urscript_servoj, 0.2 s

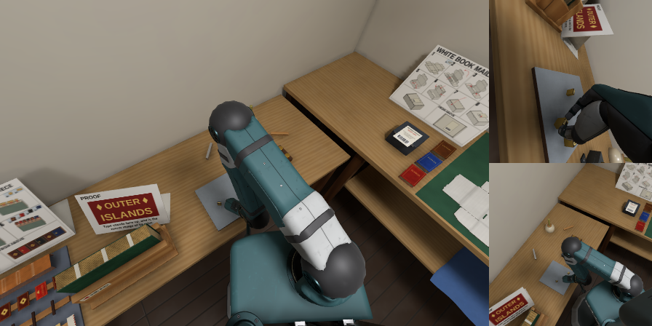R joints -35 65 140 -67 -34, 339 189 41, 33 -18 -93, 48 88 0, 6, tips 15 31 124, 15 61 125, 6 44 73. Torso joints 785. Base. Head -2 58. Camera 9 171 923, 53 -2 -85, -3 -100 0
servoj([-0.6127, 1.1400, 2.4412, -1.1767, -0.5937])
rq_move(239)
set_thumb([0.015, 0.031, 0.124])
set_index([0.015, 0.061, 0.125])
set_middle([0.006, 0.044, 0.073])
set_torso([0.785])
set_base([0.000, 0.000, 0.0000])
set_head([-0.0338, 1.0109])

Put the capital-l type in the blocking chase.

servoj([-0.6139, 1.1480, 2.4392, -1.1903, -0.6075])
rq_move(246)
set_thumb([0.015, 0.033, 0.123])
set_index([0.016, 0.059, 0.125])
set_middle([0.006, 0.044, 0.072])
